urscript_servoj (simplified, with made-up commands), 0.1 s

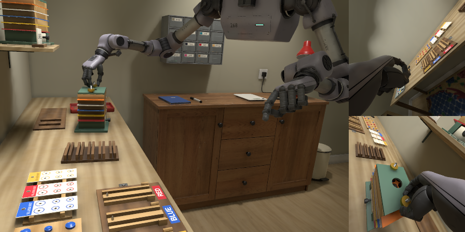R joints 4 53 95 58 -61 -9, 498 -530 189, -1 -1 -100, 98 20 -1, 28, tips 13 24 123, 22 66 125, 5 69 125, -12 43 56, -28 40 51. L joints -15 28 124 2 -48 3, 472 387 220, 43 30 -85, -90 25 -36, 0, tips 32 -78 94, 26 -110 121, 5 -40 64, -11 -38 59, -27 -36 54. Torso joints 613. Base. Camera 1123 659 396, -68 -69 -26, -72 69 5
right: servoj([0.0721, 0.9220, 1.6550, 1.0119, -1.0615, -0.1540])
right: rq_move(180)
right: set_thumb([0.013, 0.024, 0.123])
right: set_index([0.022, 0.066, 0.125])
right: set_middle([0.005, 0.069, 0.125])
right: set_ring([-0.012, 0.043, 0.056])
right: set_little([-0.028, 0.040, 0.051])
left: servoj([-0.2598, 0.4806, 2.1644, 0.0402, -0.8341, 0.0468])
left: rq_move(255)
left: set_thumb([0.032, -0.078, 0.094])
left: set_index([0.026, -0.110, 0.121])
left: set_middle([0.005, -0.040, 0.064])
left: set_ring([-0.011, -0.038, 0.059])
left: set_little([-0.027, -0.036, 0.054])
set_torso([0.613])
set_base([0.000, 0.000, 0.0000])

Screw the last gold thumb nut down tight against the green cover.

right: servoj([0.2472, 0.9096, 1.4432, 1.3315, -1.2685, -0.7794])
right: rq_move(178)
right: set_index([0.022, 0.068, 0.125])
right: set_ring([-0.012, 0.042, 0.058])
right: set_little([-0.028, 0.039, 0.052])
left: servoj([-0.2594, 0.4815, 2.1643, 0.0390, -0.8342, 0.0478])
left: set_index([0.027, -0.110, 0.121])
left: set_middle([0.005, -0.040, 0.065])
set_base([0.000, 0.000, -0.0003])
